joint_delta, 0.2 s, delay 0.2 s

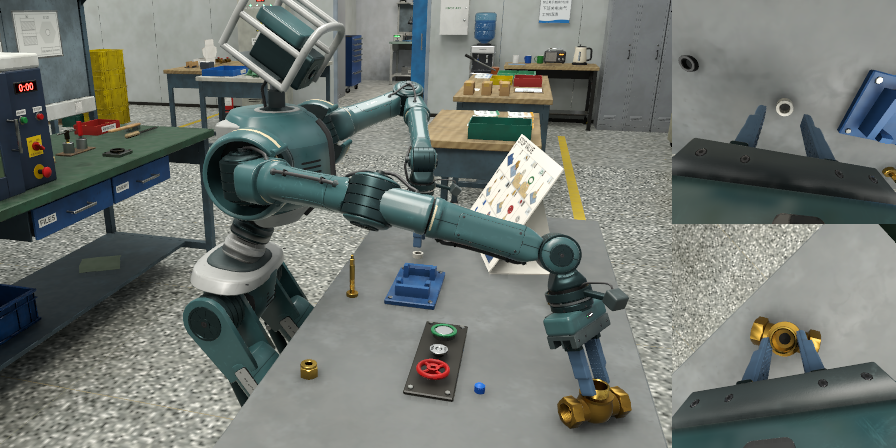R joints 94 28 -121 36 -80 57 -139, 700 -395 884, 35 -21 -91, -50 -86 1, 36. L joints 112 53 -126 132 -91 69 -105, 329 203 871, 0 1 -100, 0 -100 -1, 49. Torso joints 350. Base. Camera 557 -1316 1434, -27 91 -32, 96 28 -1

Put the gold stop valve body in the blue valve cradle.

R570553486648470511550486 L500501500501499500501500
